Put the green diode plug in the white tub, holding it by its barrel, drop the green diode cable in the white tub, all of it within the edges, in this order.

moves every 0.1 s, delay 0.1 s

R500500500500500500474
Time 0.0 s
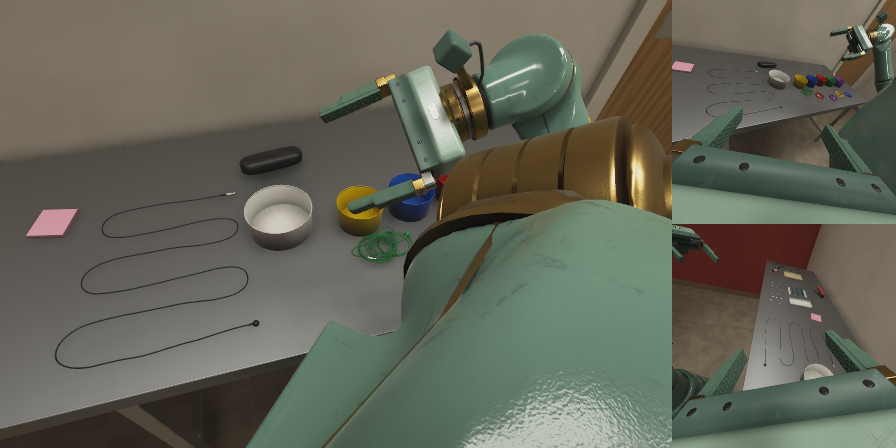C548 R497568333408539490472458586110e583594295 L423581246534534588594488468110e410552126

R503507506498503497500
R508519515496507493460
R513530523493512490460
R517539529491515486472
R518543529490517484500
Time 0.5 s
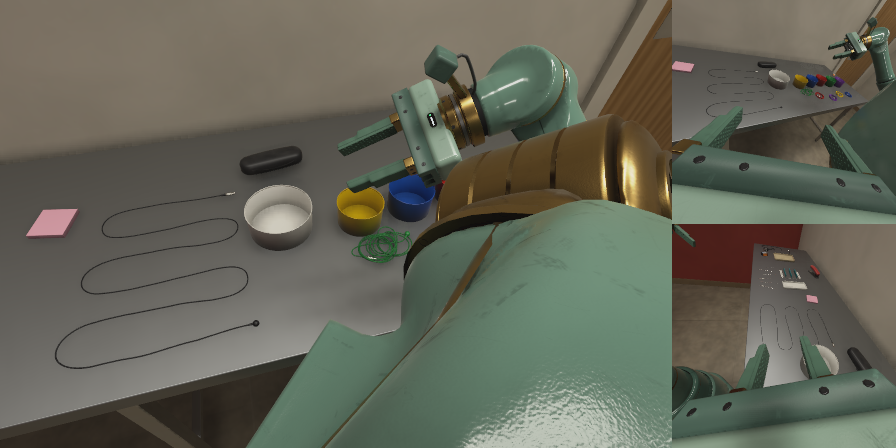C548 R502581342414551499482470594030e586590293 L423581246534534588594488468110e410552126

R518545526490518483500
R517545521490518483500e505493500
R516545517490519483500e503495503
R515545515489519482500e503495507
R515545514489518482500
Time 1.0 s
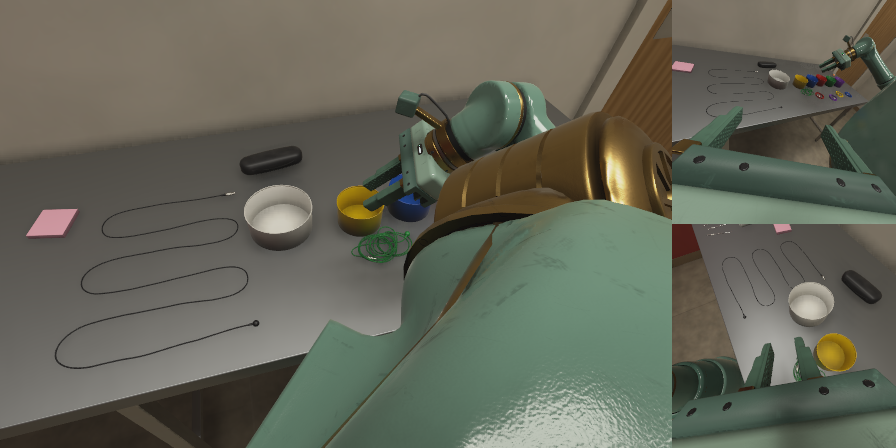C548 R511606354437577512510492599030e589586294 L423581246534534588594488468110e410552126

R513546512491517484500
R509547510492514486500
R504546507495509491500
R499544505499504496500e488516497
R496538502
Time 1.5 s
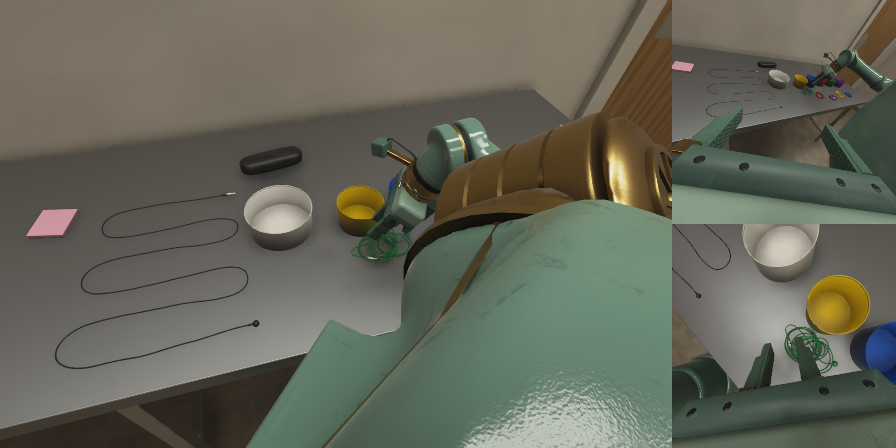C548 R514632359457589513530500595030e586589298 L423581246534534588594488468110e410552126

R495529500
R497518500500500500500
hold
hold
hold
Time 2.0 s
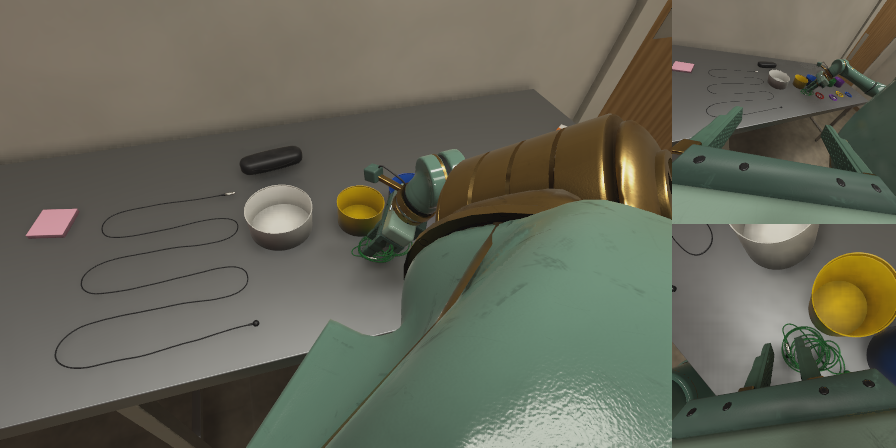C548 R513640359457589514530500595030e583592297 L423581246534534588594488468110e410552126

hold
R500500500500500500496
R499502500
R498504501
R498505501500500500496
R498505501
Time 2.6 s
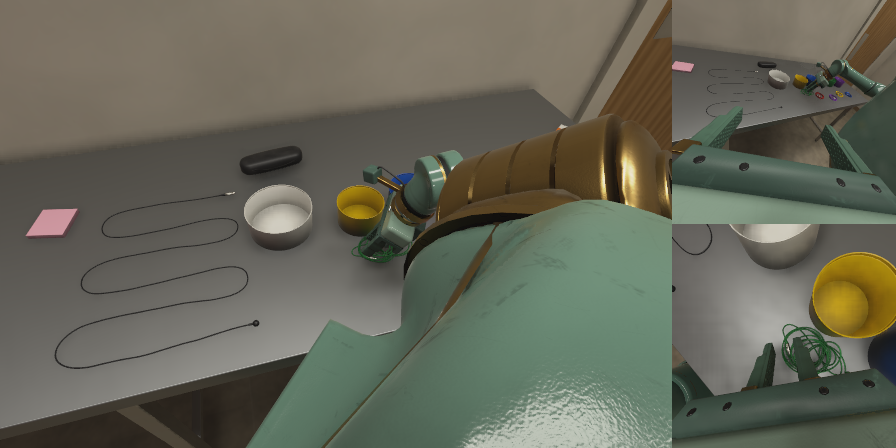C548 R512641360457589514530500595022e583593297 L423581246534534588594488468110e410552126

R498505500
R498505500
R499505500
R499505500
R500505500
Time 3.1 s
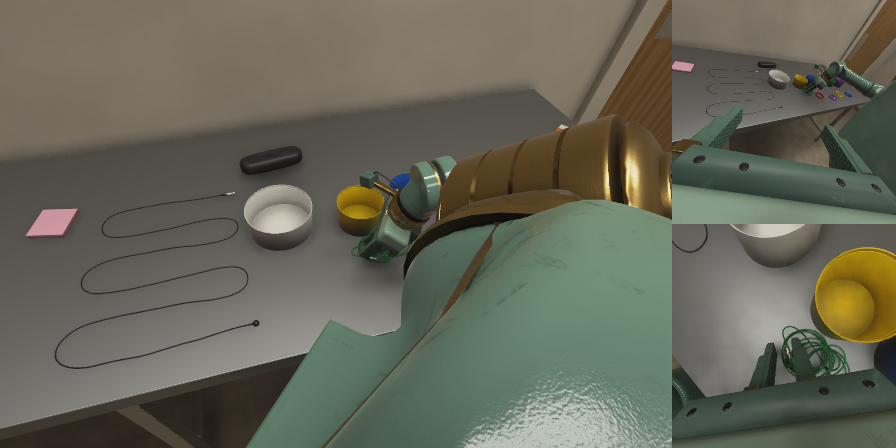C548 R511644360457589513530500595022e582594297 L423581246534534588594488468110e410552126

R500505500
R500505500
R500505500
R501505500
R501505500
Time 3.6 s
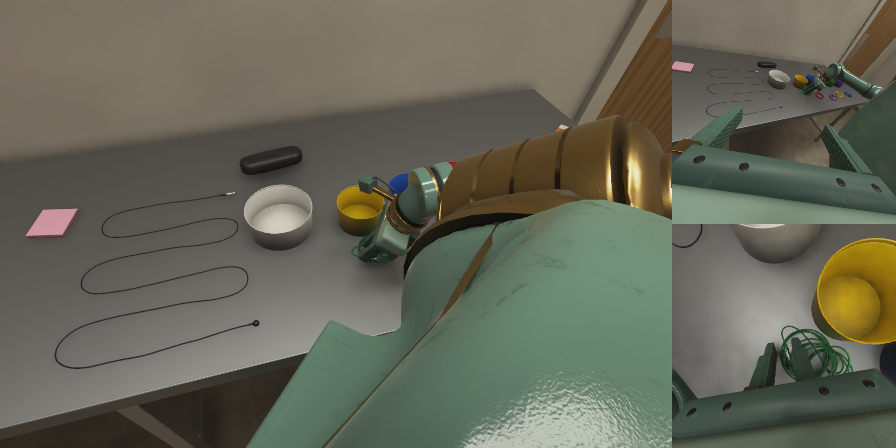C548 R511647360457589513530500596022e581595296 L423581246534534588594488468110e410552126

R500506499
R500506499
R500505500
R500505500
R500500500
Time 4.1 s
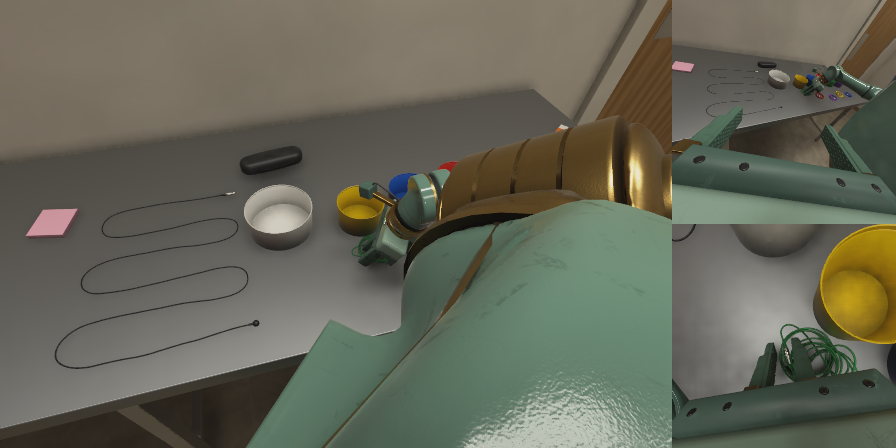C548 R511650360457589514530500595022e580596296 L423581246534534588594488468110e410552126

hold
hold
hold
hold
hold
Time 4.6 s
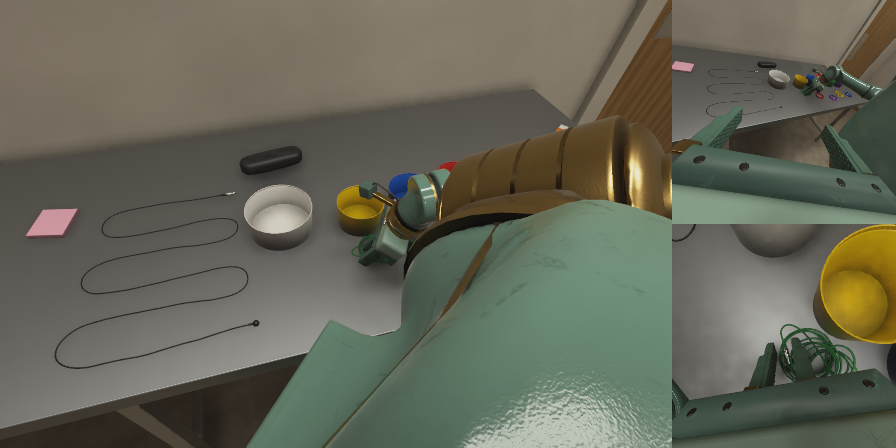C548 R511650360457589514530500595022e580596296 L423581246534534588594488468110e410552126

R500500500500500500478
hold
R500501500
hold
hold
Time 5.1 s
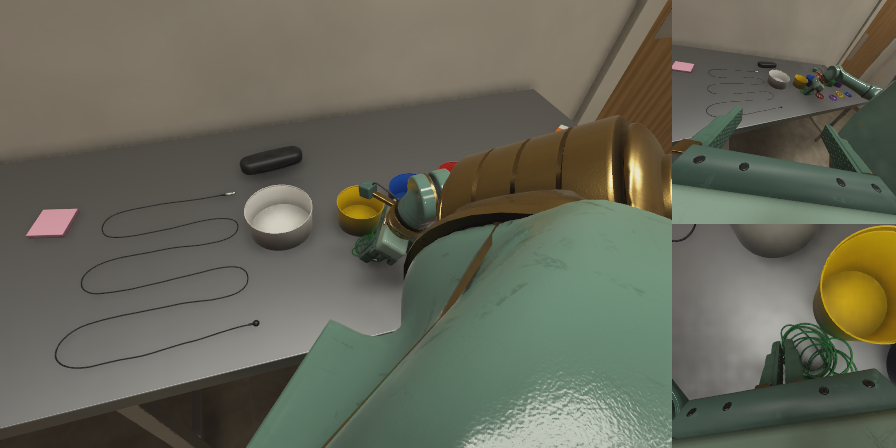C548 R511650360457589514530500595005e580596296 L423581246534534588594488468110e410552126

hold
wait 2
R500492500
R500482501500501500500
R498471502500503500500
R496462502500506500500
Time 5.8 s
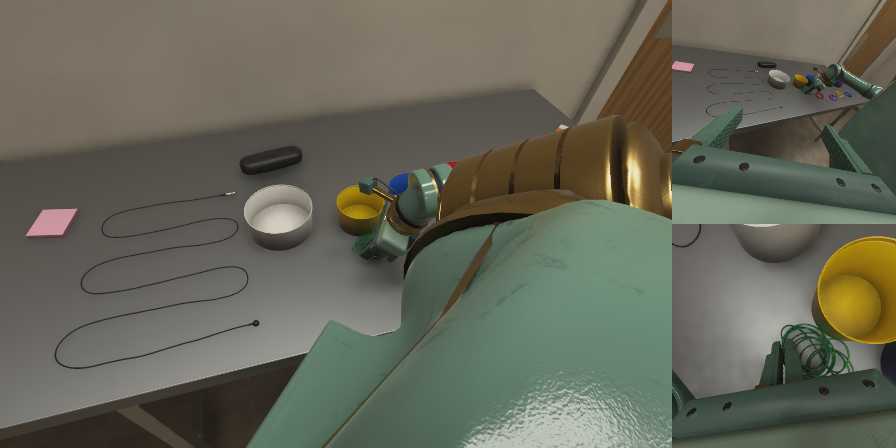C548 R511644360457589514531500595005e582593297 L423581246534534588594488468110e410552126

R494454504500509501500e503493511
R492450505500511501500
R491449507500513500500e506483525
R489451508500513500500e506480531
R484458510501514501500e501477537
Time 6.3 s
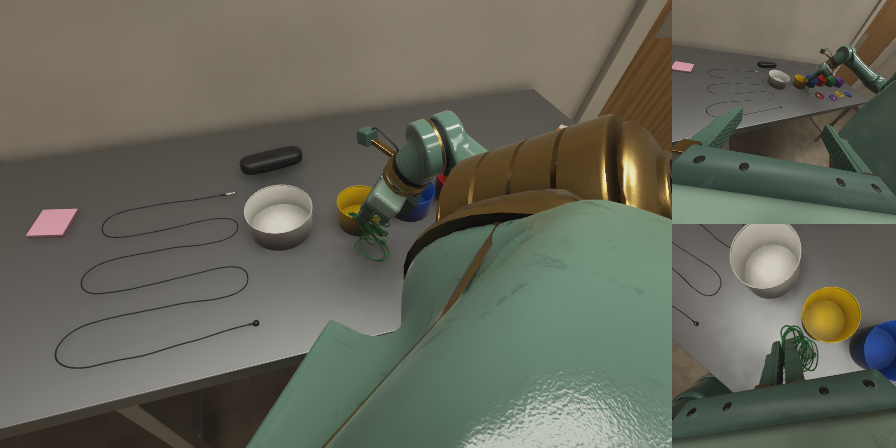C548 R507618363460589523550500587005e585586309 L423581246534534588594488468110e410552126

R477466513501516501500e497471545
R472476515500517501500e490469549
R469485517500518501500e484470548
R469490517501517501500e478470545
R471493515501515501500e476468540
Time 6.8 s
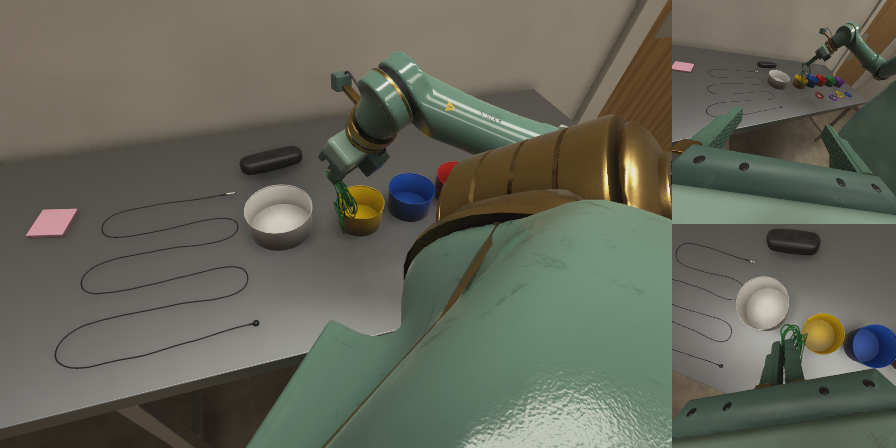C548 R493604370469588535574500567005e578569334 L423581246534534588594488468110e410552126

R477495512501512501500e480471531
R484496509501509501500e485478521
R492498505500505501500e491487511
Re498496503
hold
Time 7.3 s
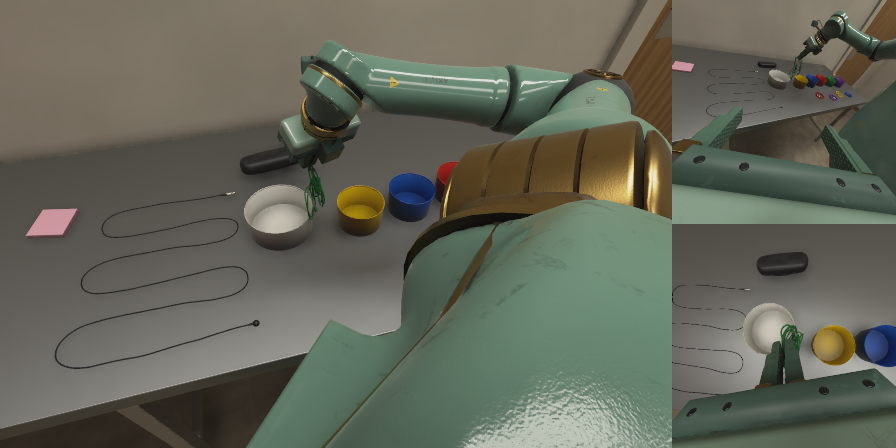C548 R484602375474588541585500553005e570559345 L423581246534534588594488468110e410552126

hold
hold
hold
hold
hold
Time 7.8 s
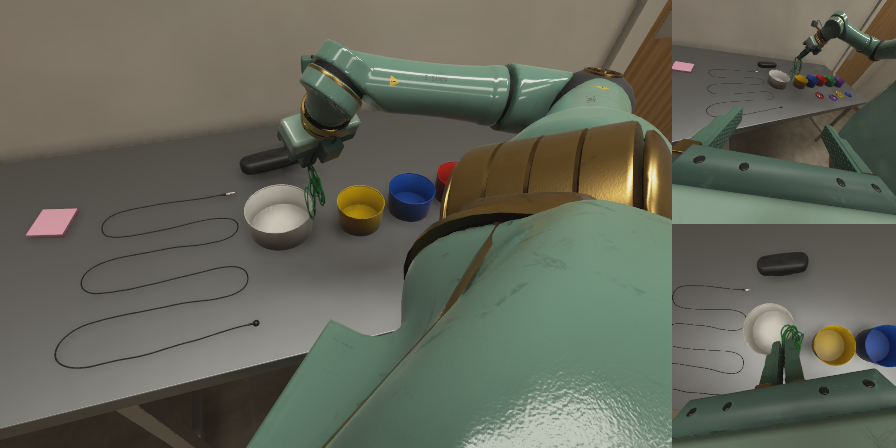C548 R484602375474588541585500553005e570559345 L423581246534534588594488468110e410552126

hold
hold
hold
hold
hold
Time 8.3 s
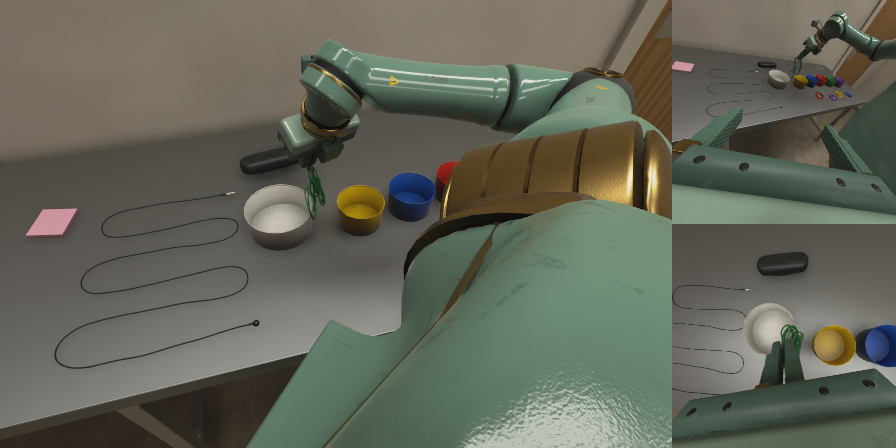C548 R484602375474588541585500553005e570559345 L423581246534534588594488468110e410552126

hold
hold
hold
hold
hold
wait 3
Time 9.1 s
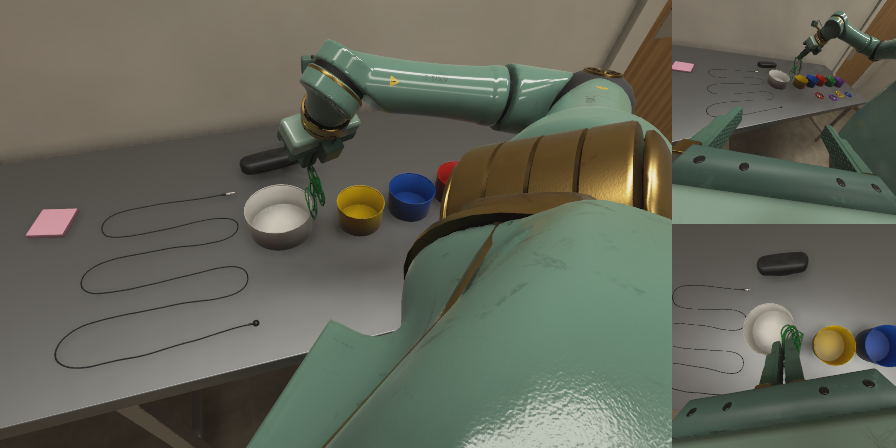C548 R484602375474588541585500553005e570559345 L423581246534534588594488468110e410552126

hold
hold
hold
hold
hold
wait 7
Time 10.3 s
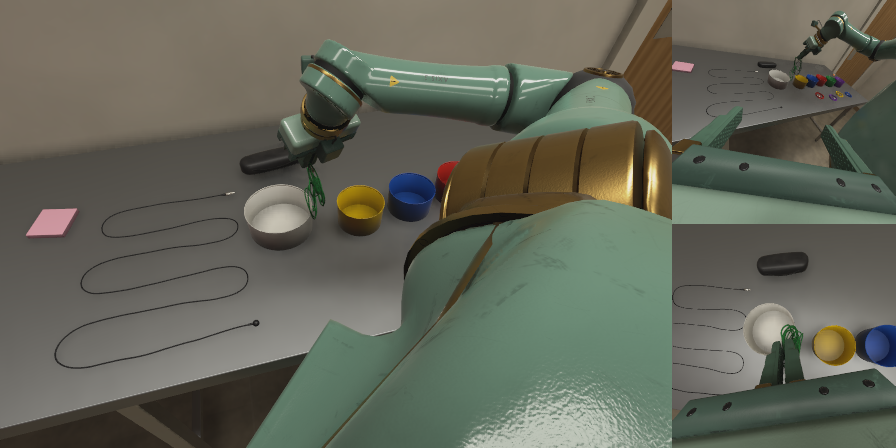C548 R484602375474588541585500553005e570559345 L423581246534534588594488468110e410552126

hold
hold
Re499507498
Re498514496
R500498500500499500500
R499490499500495500500
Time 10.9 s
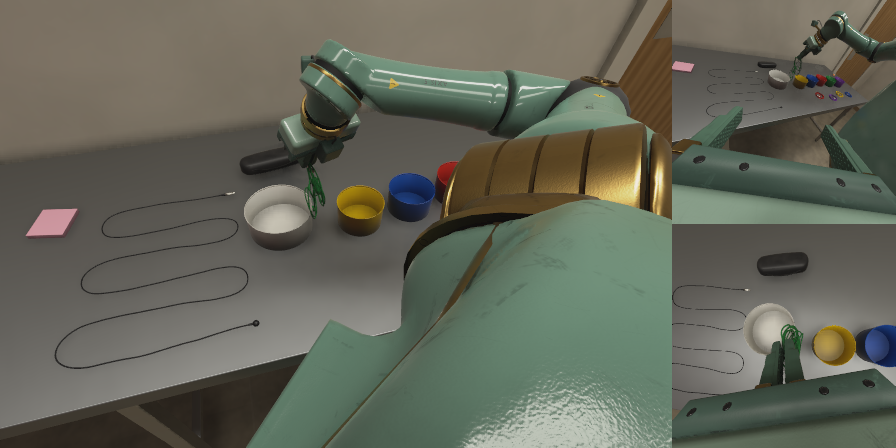C548 R484602375474588540585500553005e570563344 L423581246534534588594488468110e410552126

R497483500500491500500
R491482501500487500500
R482484504499484500500
R471491507499482500500
R465498508500482500500e480470519
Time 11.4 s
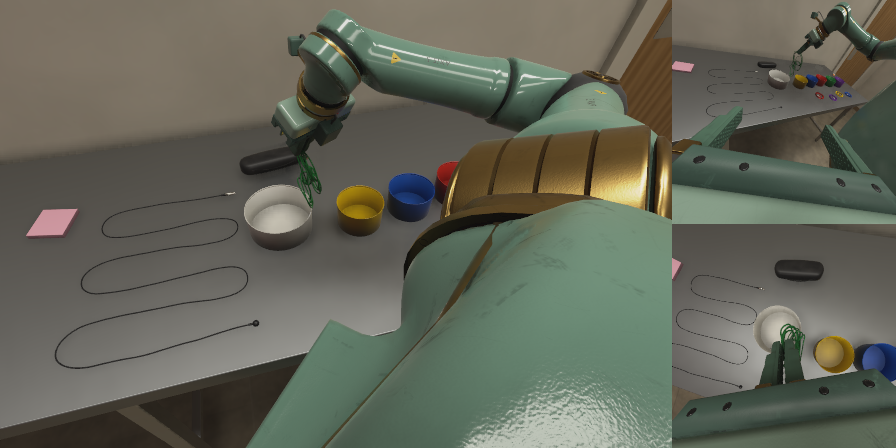C548 R478595377466588533570500571005e566555348 L423581246534534588594488468110e410552126

R471502508500486500500e482473515
R480505507500489501500e486493508
R483509505500490501500
R486521502499494501500
R490532500
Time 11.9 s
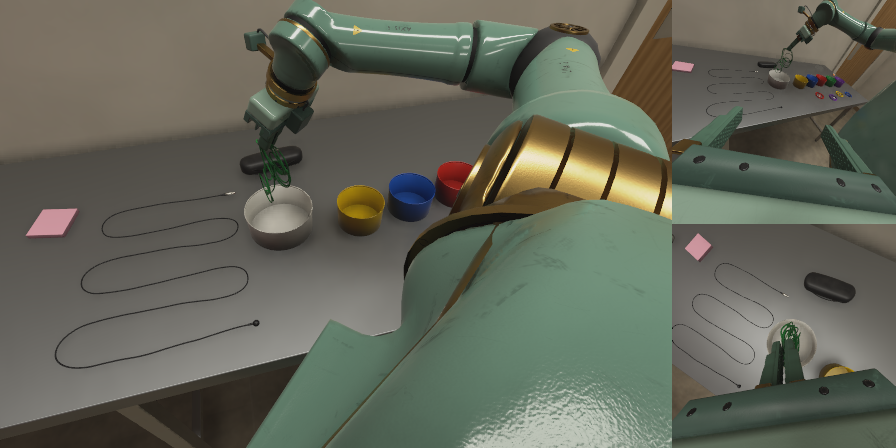C548 R465598380460588524551500586005e558555353 L423581246534534588594488468110e410552126

R495536499
R498536499501500500500
R499537498
R500537498
R500537498
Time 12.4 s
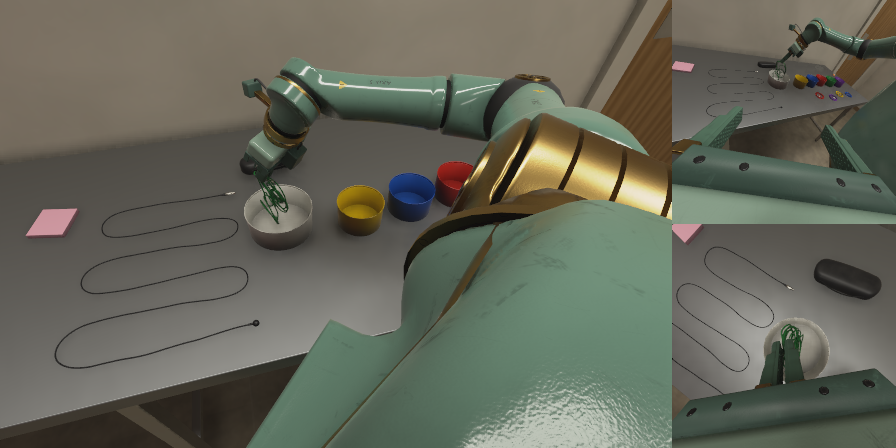C548 R463618379459588523551501586005e555567350 L423581246534534588594488468110e410552126

R500537498
R499536498
R499536498
R500532498
R500527498500500500513
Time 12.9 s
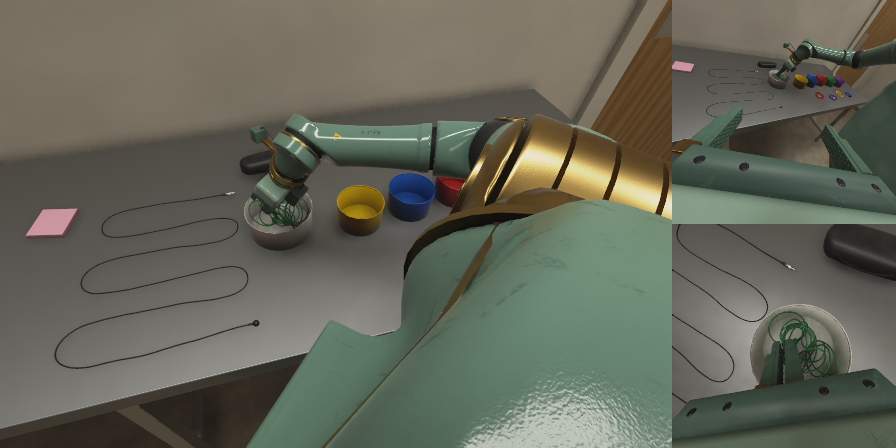C548 R462639378459588523551501586005e553578345 L423581246534534588594488468110e410552126

R500519499
R500511499
hold
hold
hold
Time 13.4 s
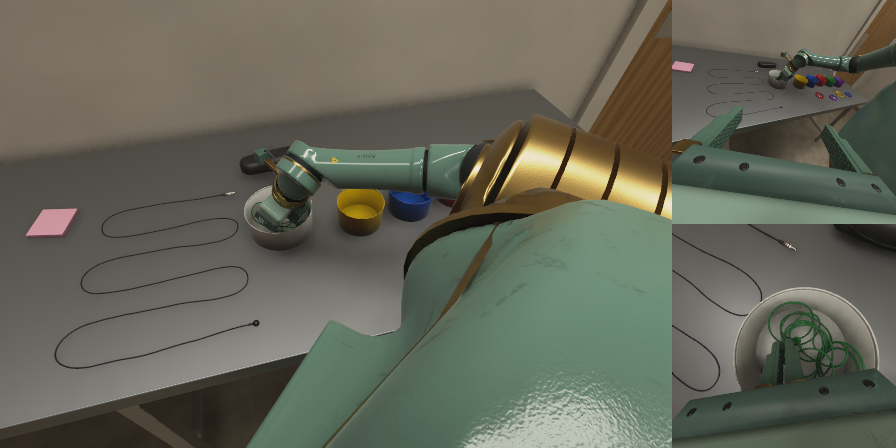C548 R462646378459588523551501586018e552581343 L423581246534534588594488468110e410552126

hold
hold
hold
hold
hold
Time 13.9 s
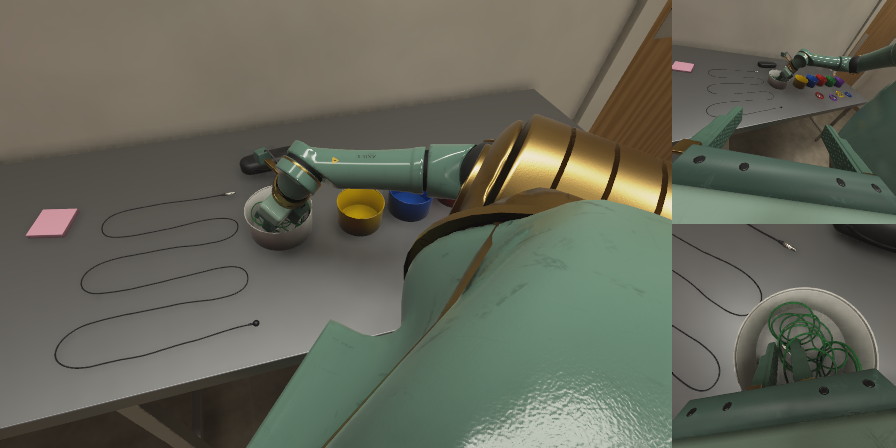C548 R462646378459588523551501586018e552581343 L423581246534534588594488468110e410552126

hold
hold
hold
hold
hold
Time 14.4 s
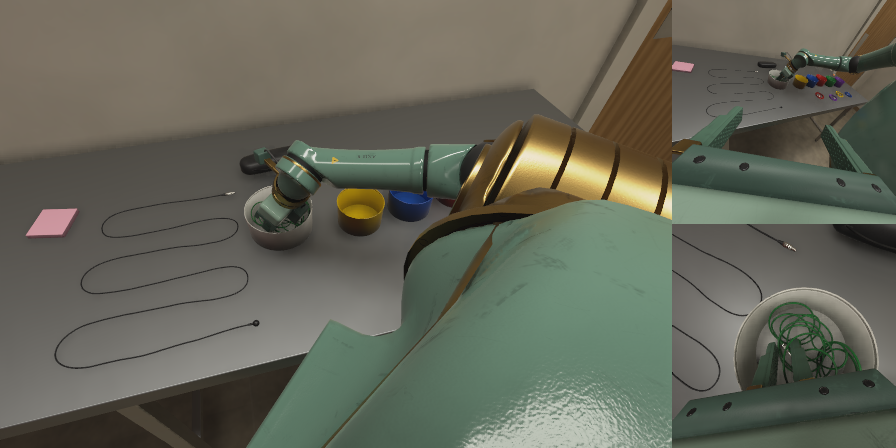C548 R462646378459588523551501586018e552581343 L423581246534534588594488468110e410552126

hold
hold
hold
hold
hold
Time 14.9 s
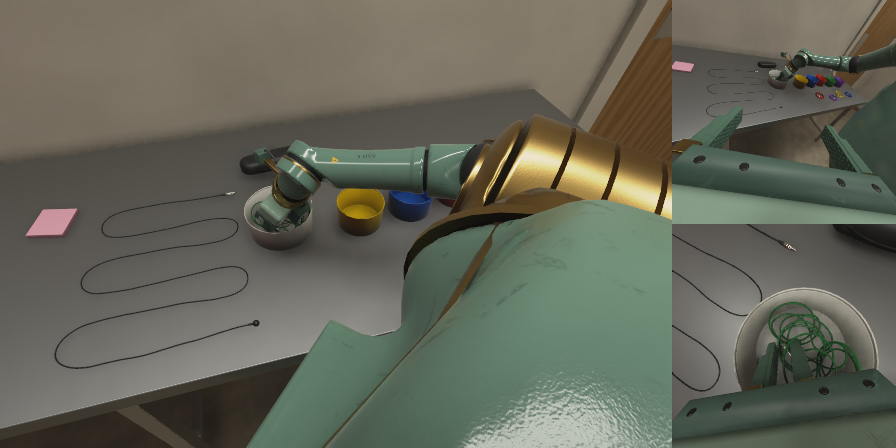C548 R462646378459588523551501586018e552581343 L423581246534534588594488468110e410552126

R502490499
R504478498
R506468497
R507462496500500500516
R509457494e514471508
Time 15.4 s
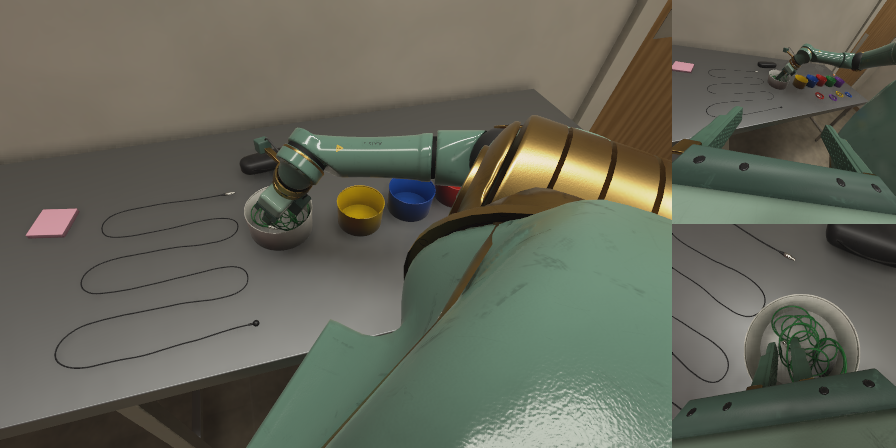C548 R464636377459588524551500586018e556573347 L423581246534534588594488468110e410552126

R510455493500500500524
R511457494
R511461494499500500509
R508469495
R505477495
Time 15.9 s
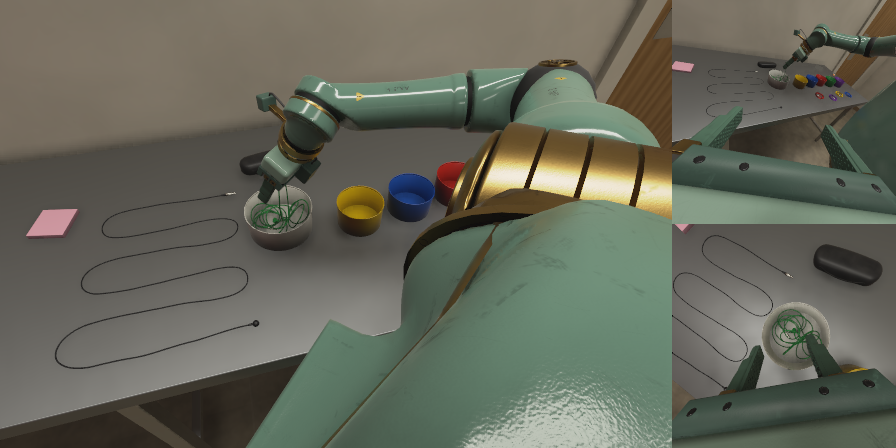C548 R470613374459588524551500586059e563552350 L423581246534534588594488468110e410552126

R503487497
hold
hold
hold
hold
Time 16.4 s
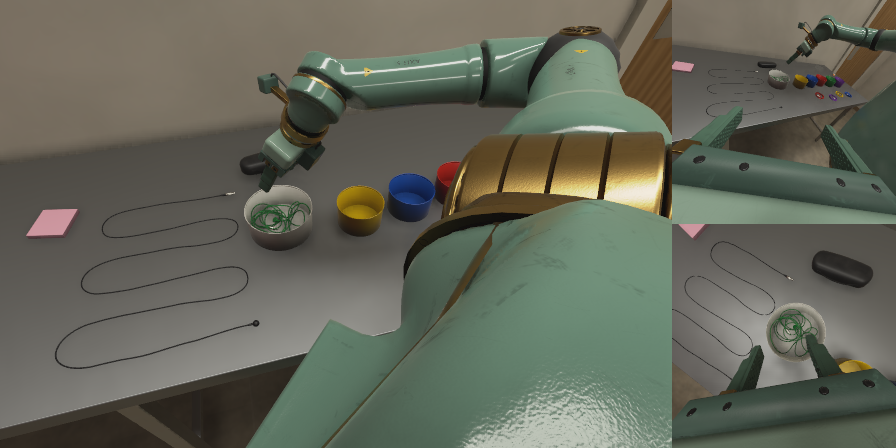C548 R471609373459588523551501586059e564550350 L423581246534534588594488468110e410552126

hold
hold
hold
hold
hold
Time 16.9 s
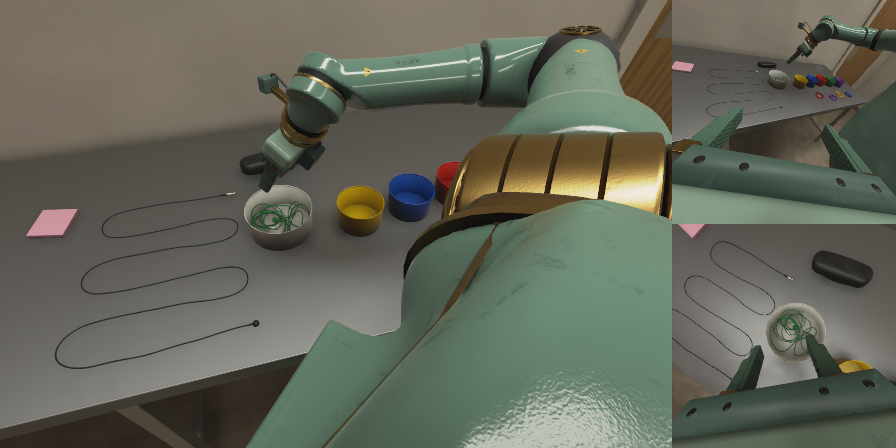C548 R471609373459588523551501586059e564550350 L423581246534534588594488468110e410552126

hold
hold
hold
hold
hold
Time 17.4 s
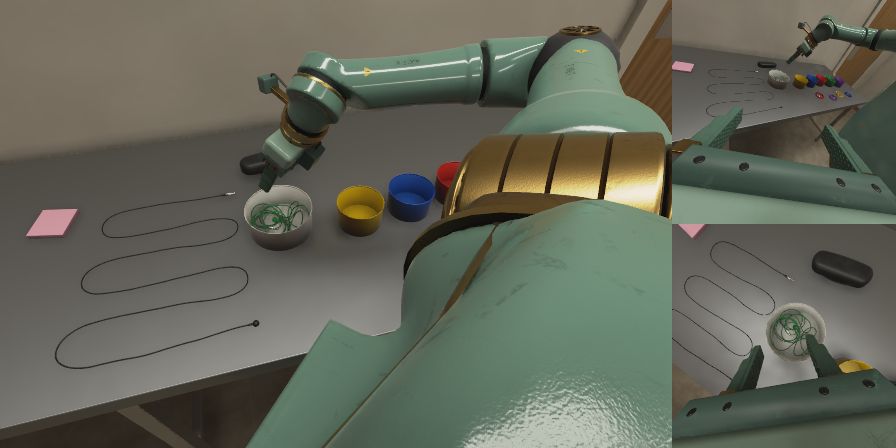C548 R471609373459588523551501586059e564550350 L423581246534534588594488468110e410552126

hold
hold
hold
hold
hold
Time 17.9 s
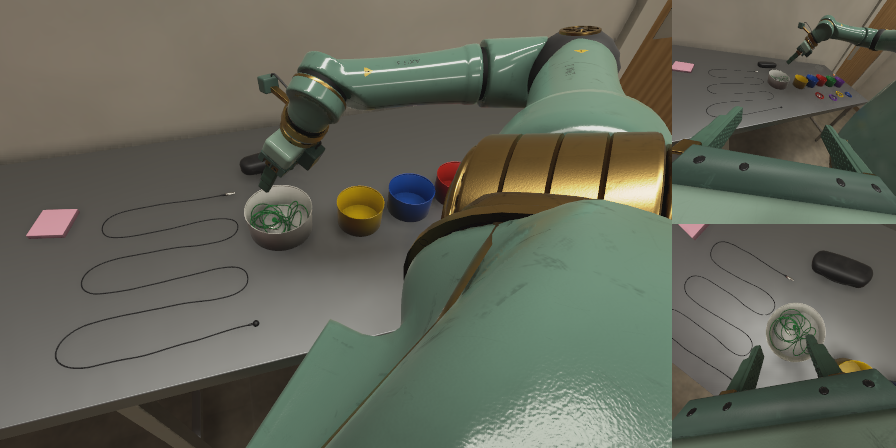C548 R471609373459588523551501586059e564550350 L423581246534534588594488468110e410552126

hold
hold
hold
hold
hold
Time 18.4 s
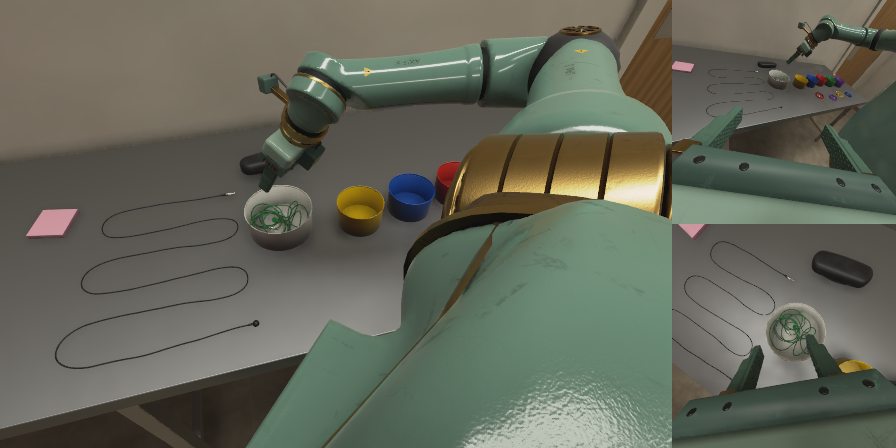C548 R471609373459588523551501586059e564550350 L423581246534534588594488468110e410552126

hold
hold
hold
hold
hold
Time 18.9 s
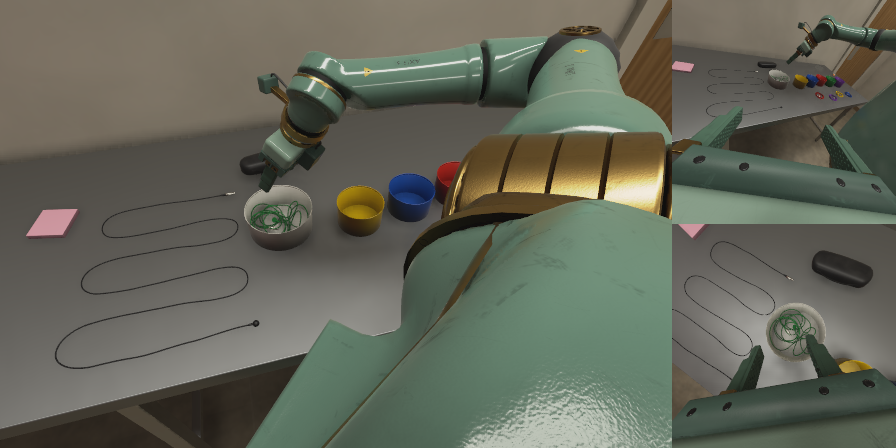C548 R471609373459588523551501586059e564550350 L423581246534534588594488468110e410552126

done
